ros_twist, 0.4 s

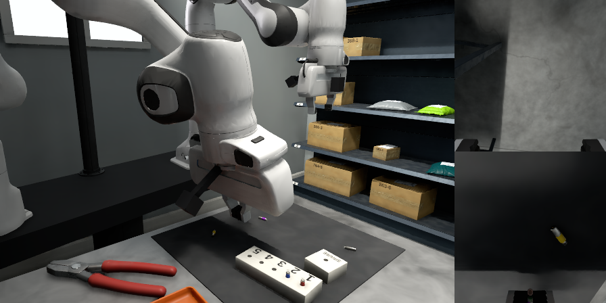R 651 -111 36, 1 19 -98, -100 6 0, 4. L 572 314 166, 0 0 -100, 0 100 0, 80. Camera 966 -485 270, -65 71 -26, 74 68 0

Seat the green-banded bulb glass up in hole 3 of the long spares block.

right_twist: {linear: {x: 0.083, y: -0.049, z: 0.037}, angular: {x: -1.04, y: -0.13, z: 0.82}}
right_gripper: {position: 0.004}
left_twist: {linear: {x: 0.000, y: 0.000, z: 0.000}, angular: {x: 0.00, y: 0.00, z: 0.00}}
left_gripper: {position: 0.080}
